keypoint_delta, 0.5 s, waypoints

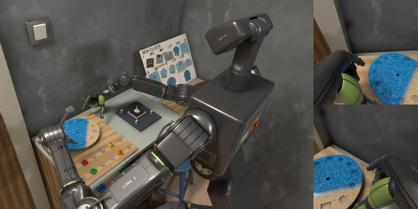R -235 791 930, -22 82 -53, -92 0 39, 63, tips 16 -6 125, 15 99 126, 6 44 74, -10 40 66, -21 39 59. L -315 752 716, 24 84 48, 90 -1 -43, 63, tips 15 6 124, 16 -99 125, 6 -44 74, -10 -40 66, -21 -39 60. Base. Camera 864, 6 61 79, 100 -9 0

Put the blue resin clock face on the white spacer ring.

R493522498500500498493499503t500500500i500500500m500500500r500500499l500500500 L486565514507492512497492511t500500500i500500500m500500501r500500501l500500500 B500500500
